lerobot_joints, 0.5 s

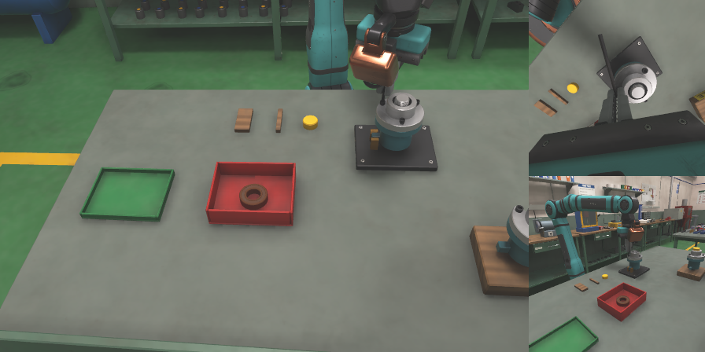R joints -17 -18 112 0 85 39, 456 119 137, 0 0 -100, 37 93 0, 4. Camera 1178 55 662, -67 -16 -73, -16 98 -7
{"j1.pos": -16.9, "j2.pos": -17.8, "j3.pos": 112.3, "j4.pos": -0.2, "j5.pos": 85.4, "j6.pos": 38.8, "grip.pos": 4}

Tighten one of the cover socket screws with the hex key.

{"j1.pos": -17.2, "j2.pos": -17.3, "j3.pos": 112.1, "j4.pos": -0.3, "j5.pos": 85.5, "j6.pos": 110.0, "grip.pos": 0}
